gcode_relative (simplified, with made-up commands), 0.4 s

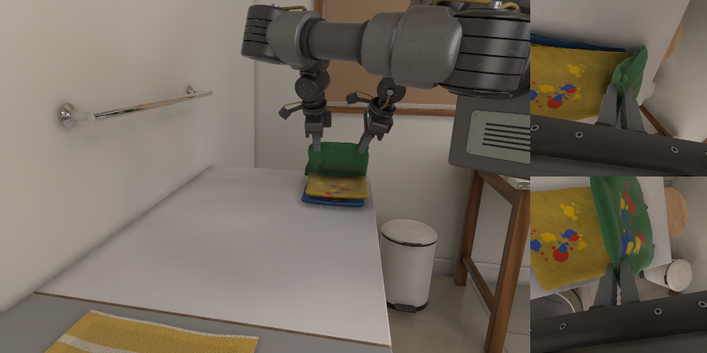R 503 -96 143, 47 -11 -87, 58 -71 40, 7. L 602 -15 144, 24 -40 -88, 56 -69 46, 7. Camera -158 840 384, 73 -62 -29, -65 -76 1

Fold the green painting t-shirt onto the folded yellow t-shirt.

T1 G91 G1 X-9.5 Y11.3 Z-11.1 A0.0 B0.0 C0.0 S4.3
T2 G91 G1 X-8.7 Y10.7 Z-10.5 A-0.3 B0.3 C-0.2 S4.4
